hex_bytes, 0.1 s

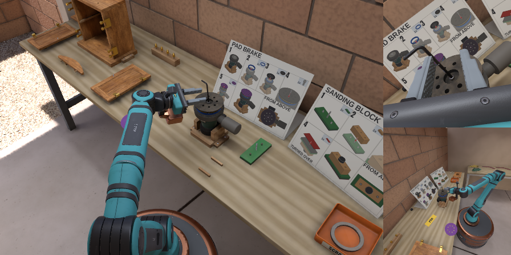R -9 827 984, 92 16 35, 30 26 -92, 36. Base. Camera 1084, -4 71 70, 100 5 0

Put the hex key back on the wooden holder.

7CD7ED80C8B6846747AD2800800800
